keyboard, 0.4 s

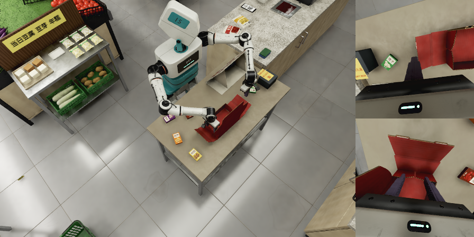R 136 1584 770, 8 100 6, -66 1 75, 66. L 426 1544 1032, 7 100 6, -74 9 -66, 0. Base. Camera 1664, -7 88 48, 100 8 0

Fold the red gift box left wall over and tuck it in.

L> d10 f59 w8 i3 l2
